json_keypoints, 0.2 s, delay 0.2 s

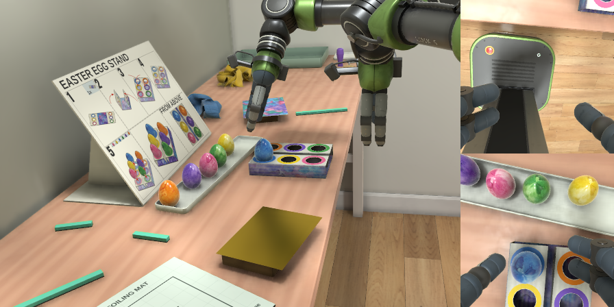R 476 -141 118, 31 6 -95, 20 -98 0, 56, tips 0 -37 145, 12 36 147, -12 35 146. L 207 -26 143, 1 -14 -99, 2 -99 14, 65, tips 0 41 141, 12 -40 142, -12 -41 142. Base. Camera 141 859 462, 34 -86 -37, -94 -33 -9
{"right": {"points": [439.1, -147.9, 231.6, 468.2, -103.5, 117.6, 483.4, -177.6, 117.7], "thumb": [0.0, -37.3, 144.9], "index": [11.5, 35.6, 146.6], "middle": [-11.5, 35.4, 146.3]}, "left": {"points": [206.5, -9.7, 261.7, 208.4, -68.0, 148.6, 206.3, 15.9, 137.0], "thumb": [0.0, 41.4, 141.0], "index": [11.5, -40.5, 142.0], "middle": [-11.5, -40.5, 142.1]}, "base": [0.0, 0.0, 0.000]}

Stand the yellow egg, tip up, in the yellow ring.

{"right": {"points": [531.0, -209.8, 201.5, 545.9, -158.6, 87.5, 581.7, -225.7, 87.4], "thumb": [0.0, -37.6, 144.9], "middle": [-11.5, 35.8, 146.3]}, "left": {"points": [208.2, -10.1, 261.3, 210.0, -68.3, 148.2, 207.9, 15.6, 136.7], "thumb": [0.0, 41.3, 141.1], "index": [11.5, -40.3, 141.9], "middle": [-11.5, -40.2, 141.4]}}
